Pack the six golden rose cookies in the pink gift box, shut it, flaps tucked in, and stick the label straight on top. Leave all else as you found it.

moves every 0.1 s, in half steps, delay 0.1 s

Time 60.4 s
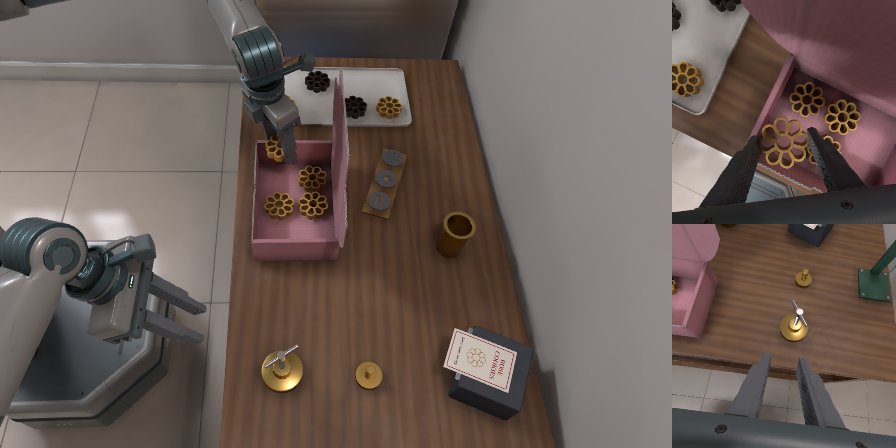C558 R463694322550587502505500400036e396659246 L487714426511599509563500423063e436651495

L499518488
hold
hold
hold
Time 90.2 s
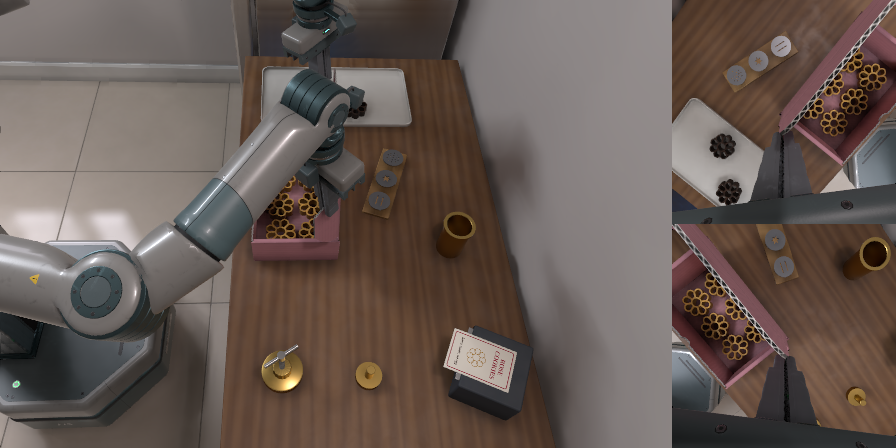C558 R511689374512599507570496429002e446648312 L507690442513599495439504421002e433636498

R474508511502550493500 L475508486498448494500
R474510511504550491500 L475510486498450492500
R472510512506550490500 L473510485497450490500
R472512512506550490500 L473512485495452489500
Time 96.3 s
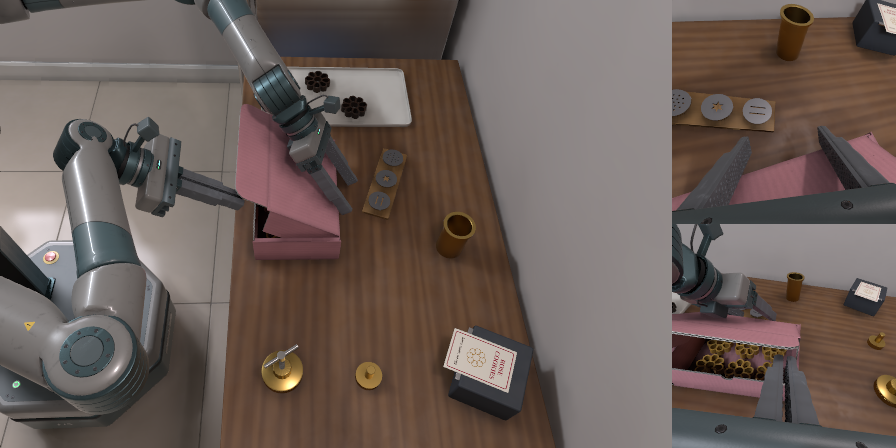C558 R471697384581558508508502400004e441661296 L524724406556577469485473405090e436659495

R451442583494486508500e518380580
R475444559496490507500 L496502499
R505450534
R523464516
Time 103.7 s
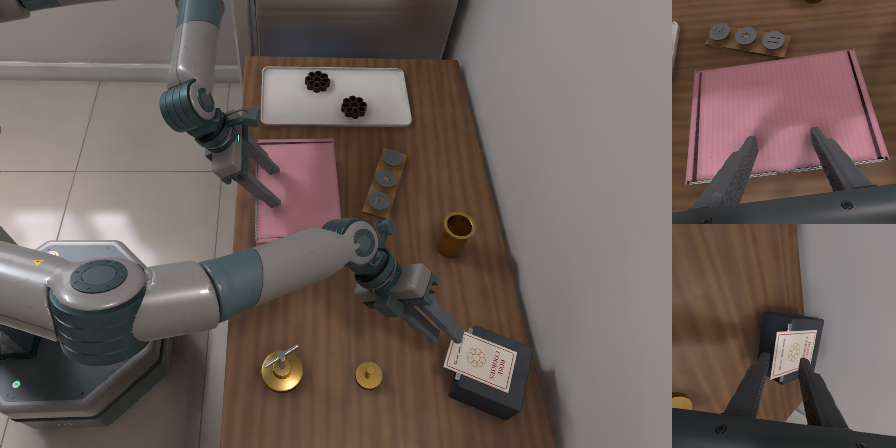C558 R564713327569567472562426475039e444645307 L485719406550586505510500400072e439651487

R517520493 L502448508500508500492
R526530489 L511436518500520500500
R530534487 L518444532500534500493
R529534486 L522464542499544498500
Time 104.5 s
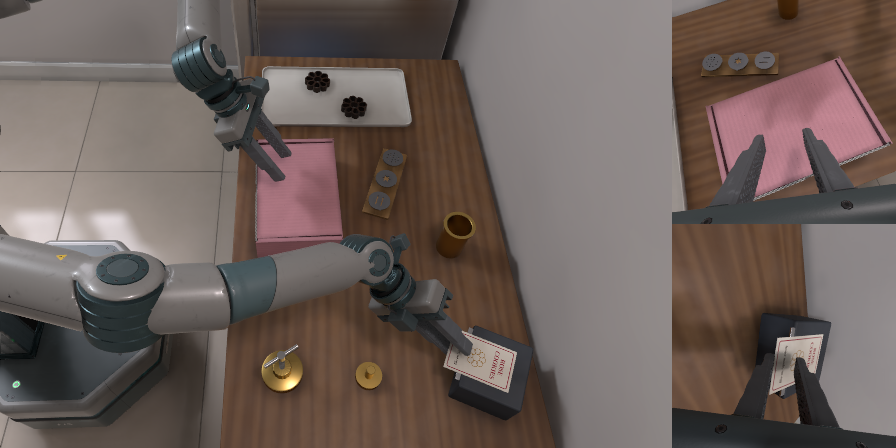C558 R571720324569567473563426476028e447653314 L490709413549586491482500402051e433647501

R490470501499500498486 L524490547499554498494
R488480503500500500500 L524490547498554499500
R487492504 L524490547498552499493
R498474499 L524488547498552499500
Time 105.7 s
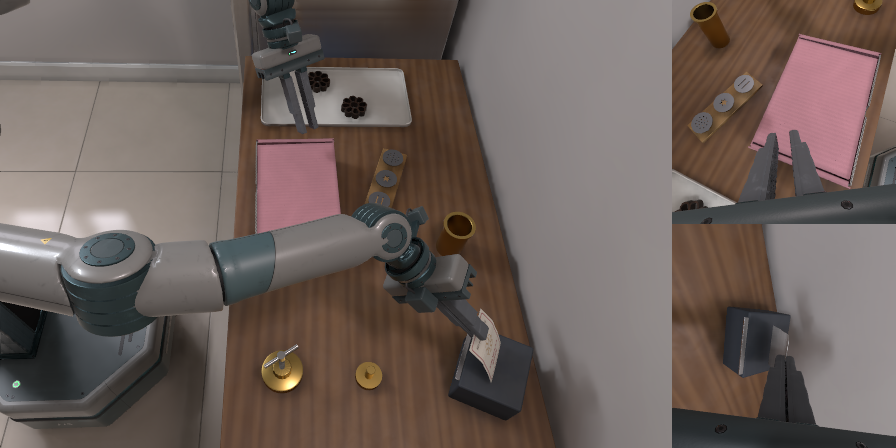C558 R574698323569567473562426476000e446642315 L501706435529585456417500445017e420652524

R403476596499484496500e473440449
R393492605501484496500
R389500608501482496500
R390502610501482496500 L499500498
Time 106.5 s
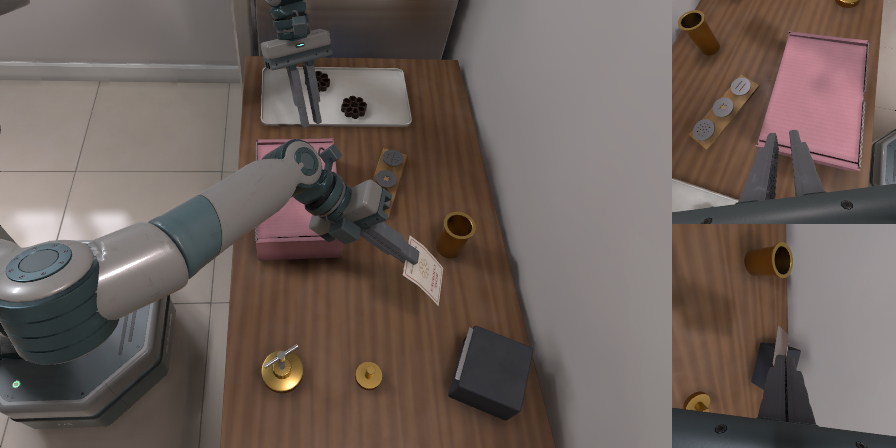C558 R545690354576563485562422487000e439627302 L502705438523585452410500457017e420654524

R388500613501482498500e503480526
R390502612501484496500
R390502612501484496500
R390502610499482496500
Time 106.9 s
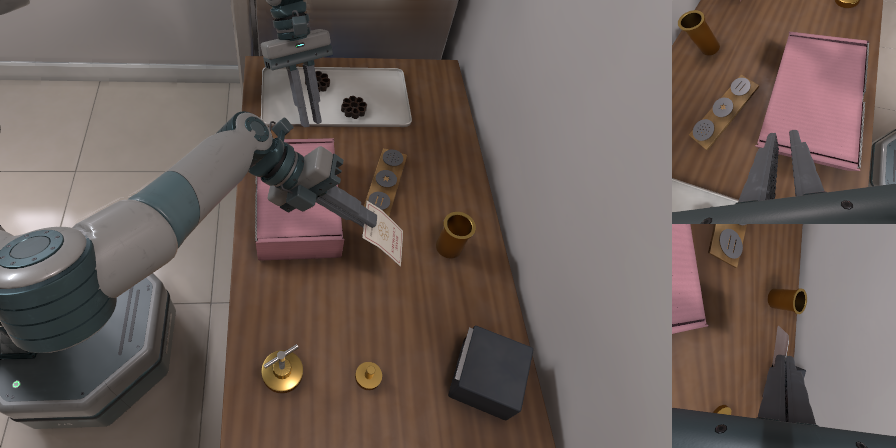C558 R528691371579561492561421493000e439623304 L502705438523585452410500457017e420654524

R390500612499482496500e511486555
R390500610499482496500
R390500610499482496500
R390502610499482496500
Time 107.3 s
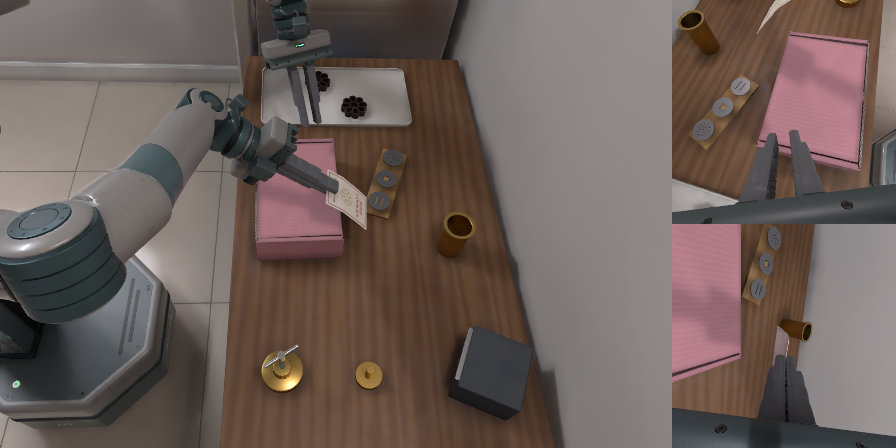C558 R512691389581559499559419499000e440621311 L502705438523585452410500457017e420654524

R396508604499484496500
R419526581501488498500e517512566
R446542553501492498500
R472538525
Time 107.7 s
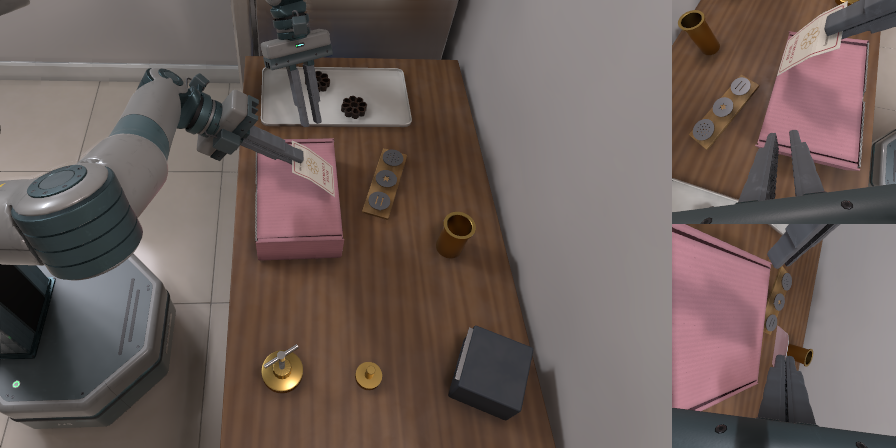C558 R496692405582558506557418505000e442620323 L502705438523585452410500457017e420654524

R486526508500498500500
hold
hold
hold
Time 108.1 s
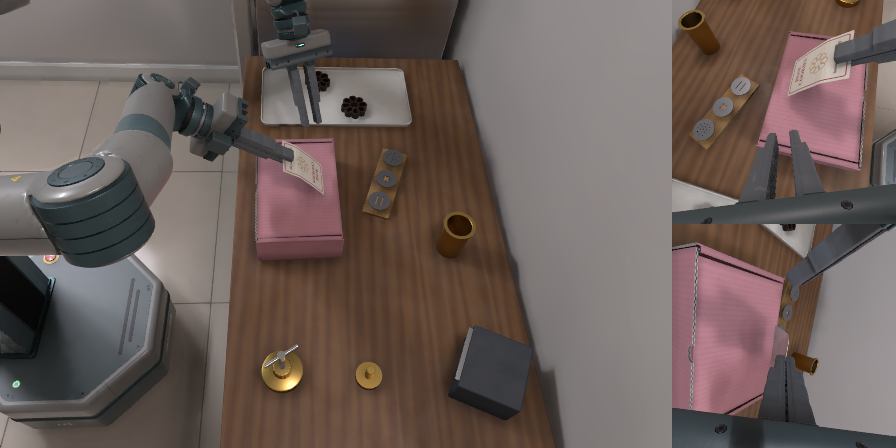C558 R493697408582557507557418505000e444623326 L502705438523585452410500457017e420654524

hold
hold
hold
R499496496
R500496494
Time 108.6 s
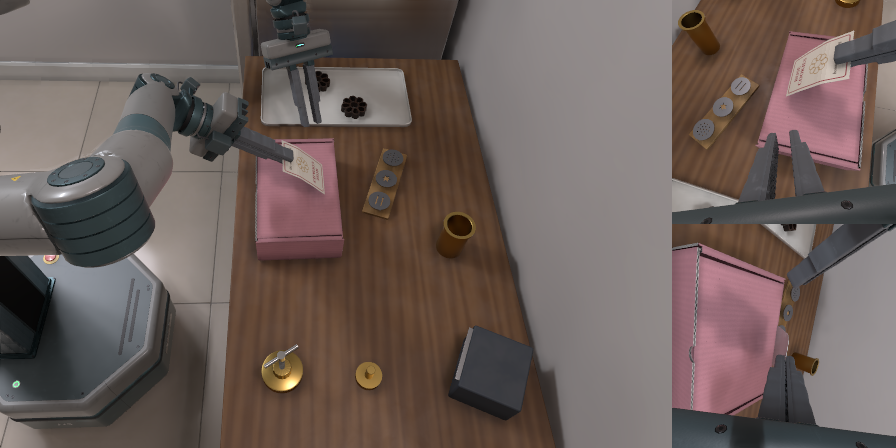C558 R493698408582557507557418505000e444623327 L502705438523585452410500457017e420654524

hold
hold
hold
hold
R500512500
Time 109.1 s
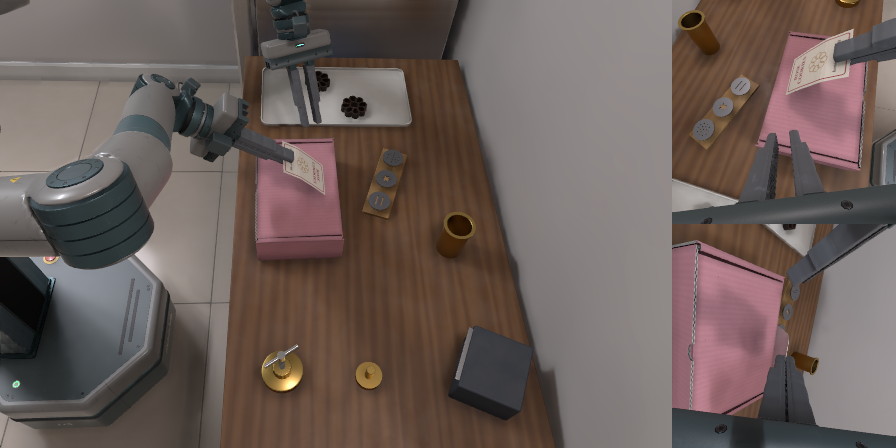C558 R493697408582557507557418505000e444623326 L502705438523585452410500457017e420654524

R501526502
R494540502500502500500
R485544500 L498498494
R477546498 L502500470500502500500
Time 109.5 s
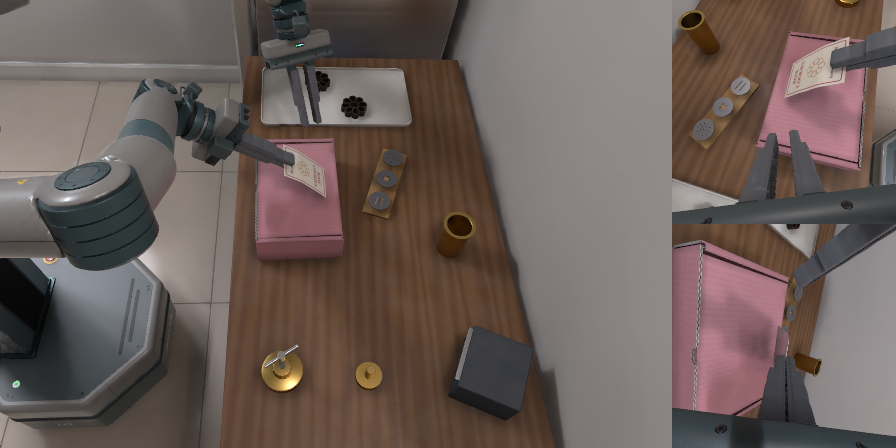C558 R493701408582557507557418505000e445625327 L502705438523585452410500457017e420654524

R470544498 L505502438502506499500e534498453
R472544497 L511506399502510501500e553494423
R476546494 L517510370504512501500
R482544495 L519516355504512501500
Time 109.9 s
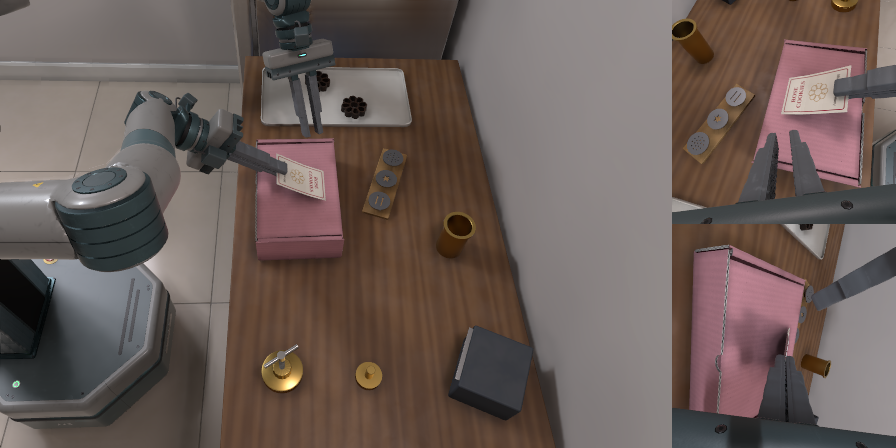C558 R489708408582557506557418505000e446631329 L503706429521585452408500460017e424653519

R486540496e506528513 L517524356504512501500
R491526498 L508544390
L501564429502506499500
L495568468
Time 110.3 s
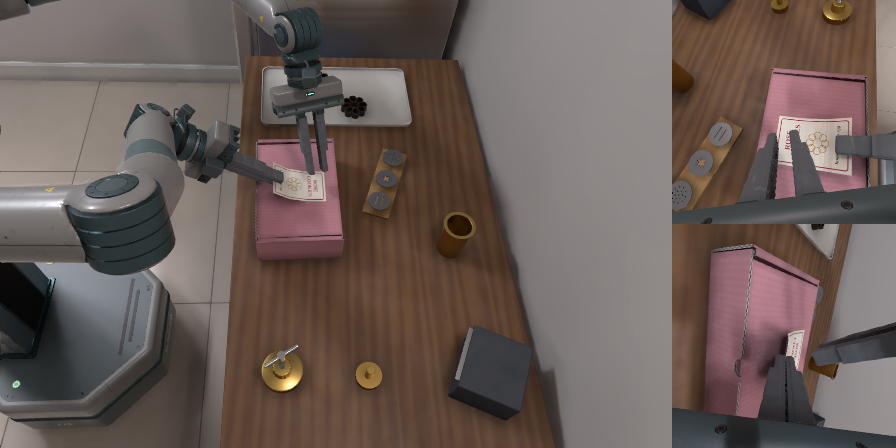C558 R488714408582557507557418505000e447635330 L506711409517586453406500465017e433654502

R496500501500500500513 L495556489
L495534495
hold
hold
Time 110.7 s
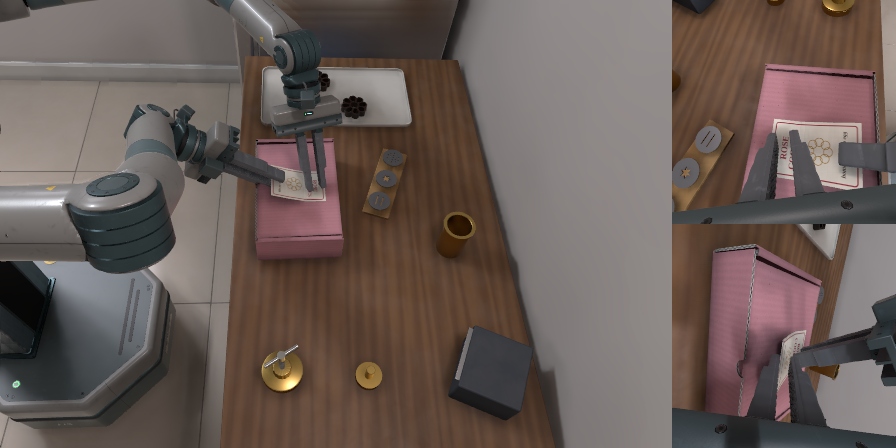C558 R487715408582557507557418505013e447635331 L506718407517586452406500466016e434658499

R498500499
R484498496
R471494492500500500507
R460488476502502501500
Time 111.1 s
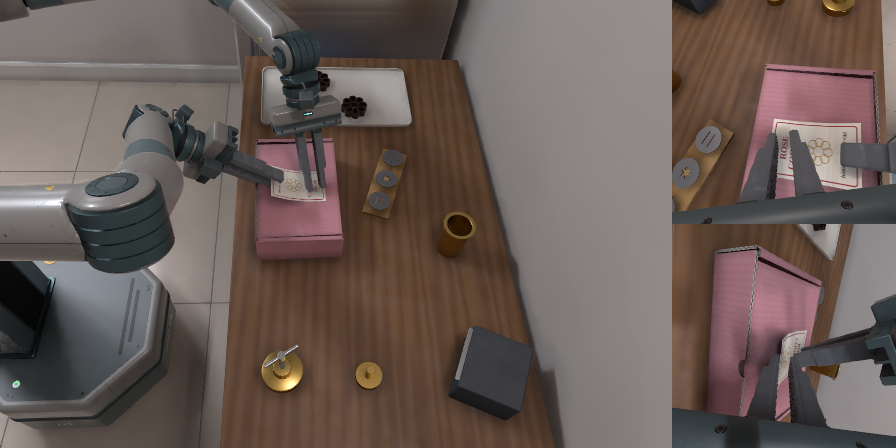C558 R487715408582557507557418505013e447635331 L506718407518586452406501466017e434659499

R462480453507508502508
R474472416514516506500
R489466387519522509505e477484384 L497506497
R499464365524528510500e468484357 L497490497
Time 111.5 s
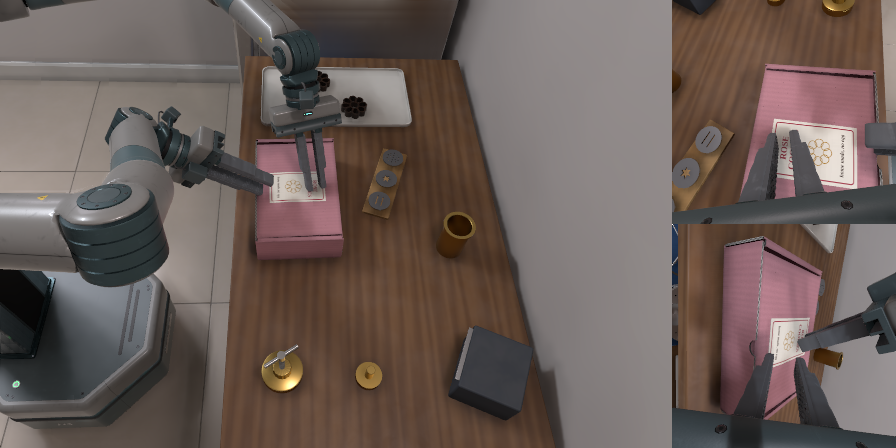C558 R481713402581558506558419501028e447634326 L506718407518586452406501466017e434659499

R501464356528532511504e457486348 L493474498
R501466356530534512500e448492344 L472470496
R497468357532536512504e439496343 L451476495
R497468357532536512500e428500348 L449504496
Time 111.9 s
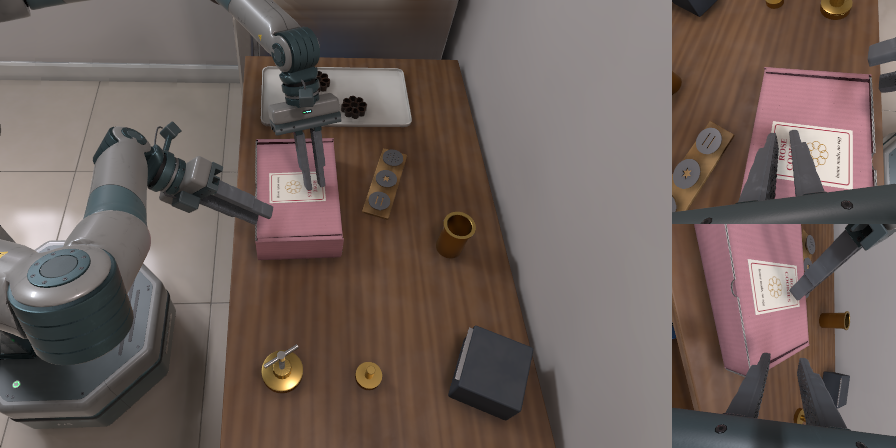C558 R482707379578563501562425478041e441632303 L504716406517586453406500466017e434657500

R498470359531536514504e419502354 L465530500
R498470359531536514500e410504357 L484534501
R500470359531536514503e403510363 L494526500
R498470359533536514500e395510372
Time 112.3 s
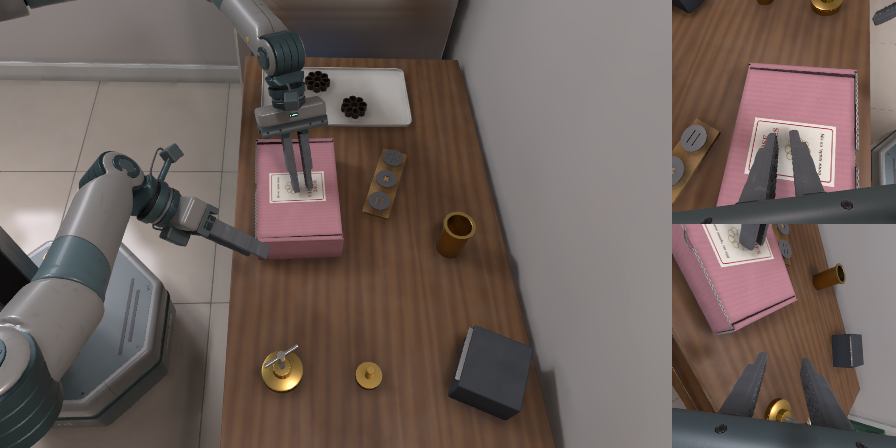C558 R482702357573568498560435454048e429632280 L499718406517586453406500466016e433658503

R499472365530536512500 L496508501
R500476382528532511500 L496490501
R500480404521526509500 L492474500
R498486440514516506500 L462470498
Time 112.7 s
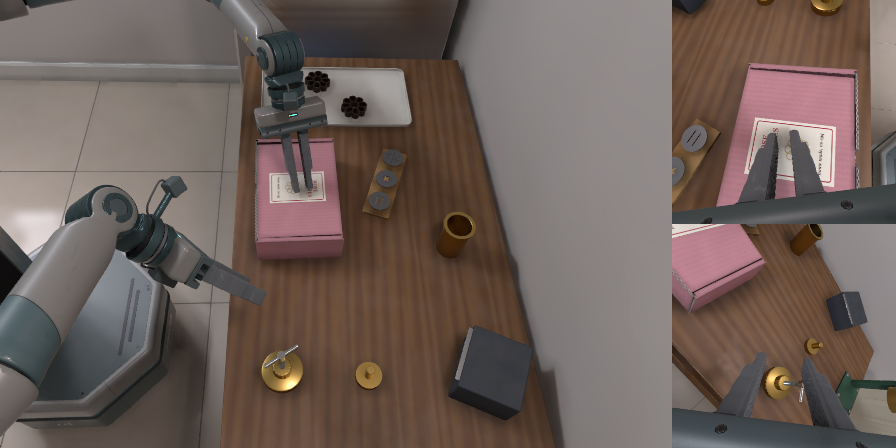C558 R482699337568574497554448434048e413633261 L499718406518586453406501466017e432658503

R498490469507510502503 L434474496
R495494489502504501500 L433504498
L454528499
R498498501 L479534500
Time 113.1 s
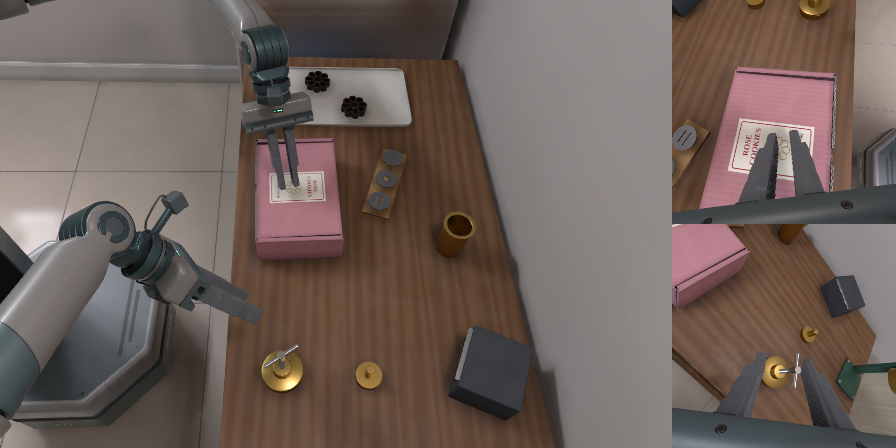C558 R481697331566575497551452428048e406635255 L491716405518586453406501466017e431656506

L492526500
hold
L496504501
L496480501
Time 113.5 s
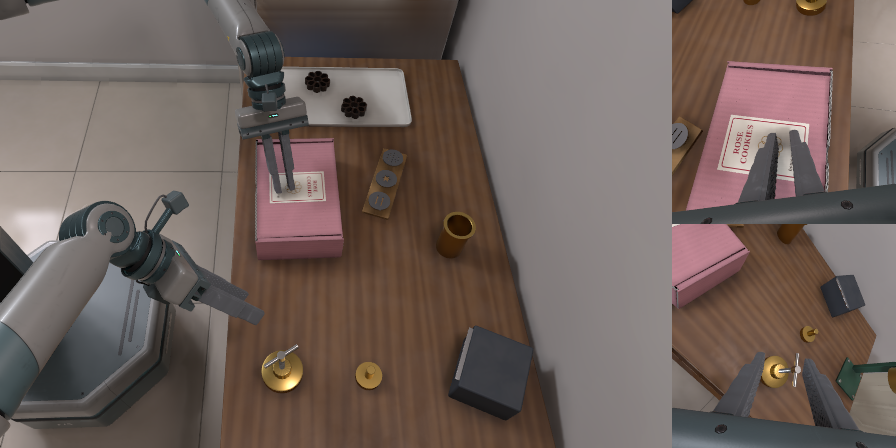C558 R481697331566575497551452428051e406635255 L490719405518586453406501466017e430658508

Re502502501 L495452505501498502503e502468499
L494422529501490502500
L488404560500482500506
L482414597500470500500
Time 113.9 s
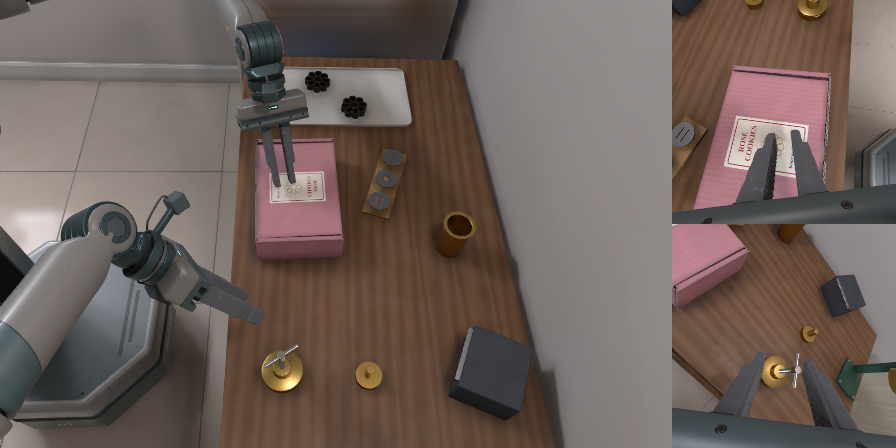C558 R482698331566575497551452428051e406635255 L490712407518587453407500464026e430654508

R497496503 L477430625500462500506
L476446642500456500500
L473454647500454500505
L474456649500454500500e413472597
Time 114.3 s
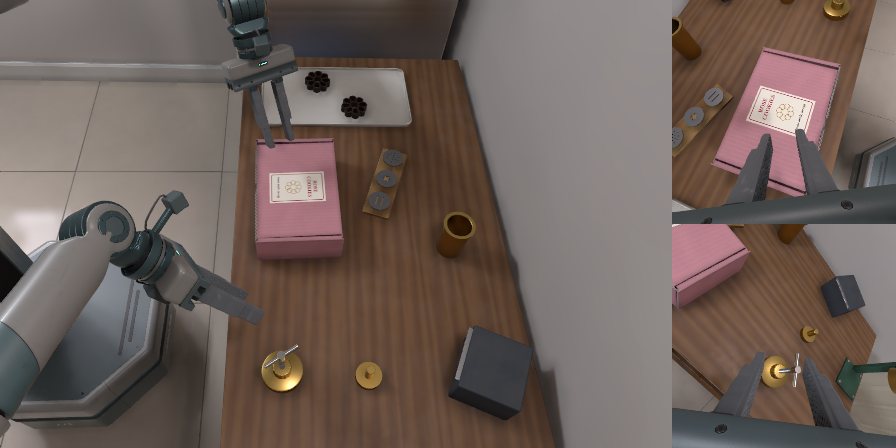C558 R482697331566575497551452428051e406635255 L487701425527586458416500446037e421647521

L472458645500456500503e414472587
L476462629500460500500
L479470604501468502500
L486480566501478502500
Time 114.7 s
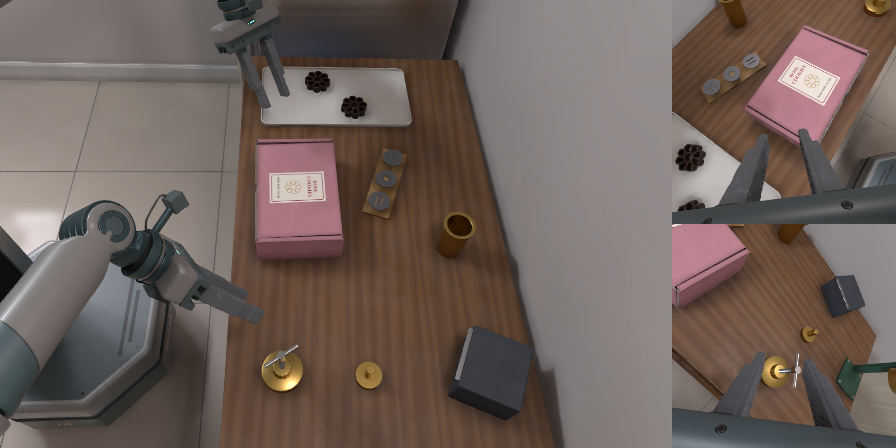C558 R481697331566575497551452428051e406635255 L483695446537586465430500428040e408643536

L493490535
L497494513
hold
hold
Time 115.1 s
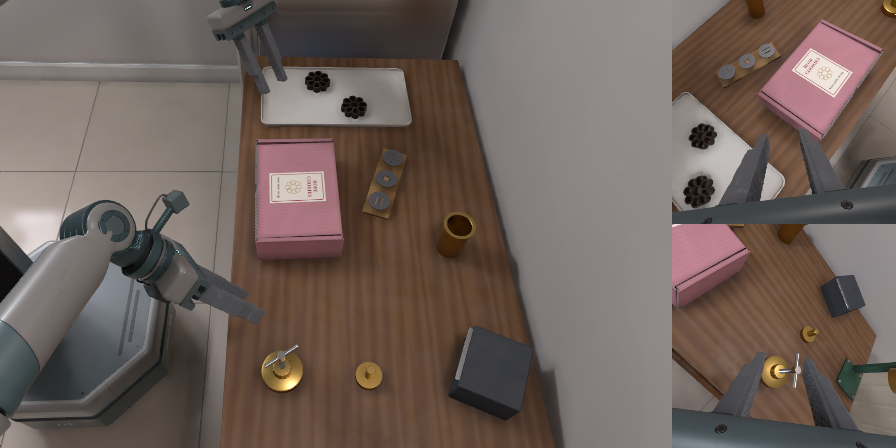C558 R482697331566575497551452428051e406635255 L482694453538587468436500423040e403642540

hold
hold
hold
R498498501
R499498502
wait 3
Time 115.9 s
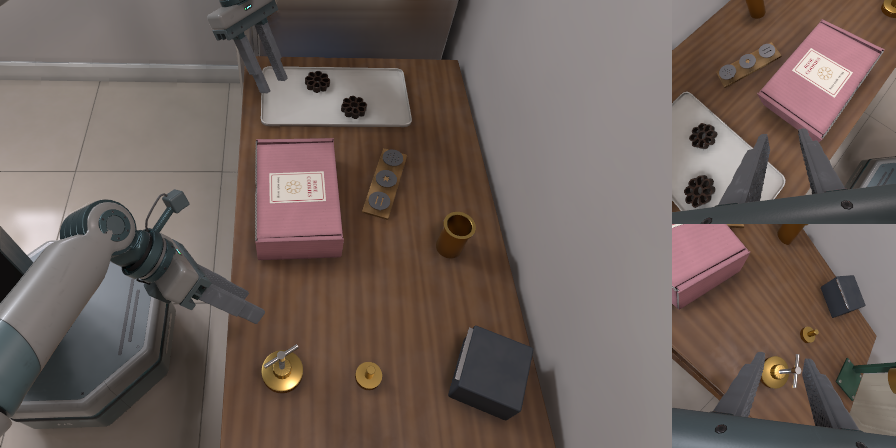C558 R482697331566575497551452428051e407635255 L482693453538587468436500423040e403642540

hold
hold
hold
hold
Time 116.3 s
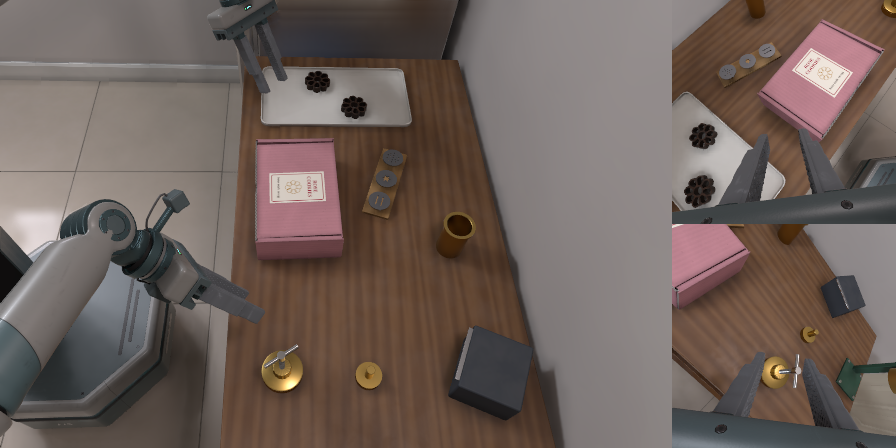C558 R482697331566575497551452428051e407635255 L482693453538587468436500423040e403642540

hold
hold
hold
hold
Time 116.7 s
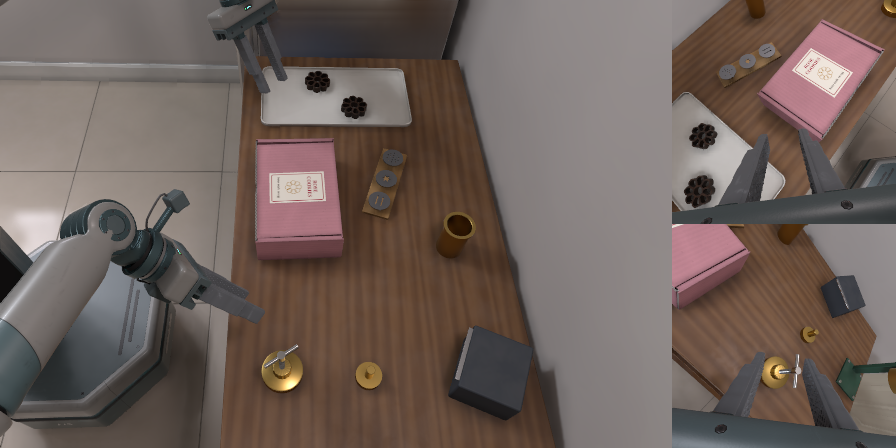C558 R482697331566575497551452428051e407635255 L482693453538587468436500423040e403642540

done
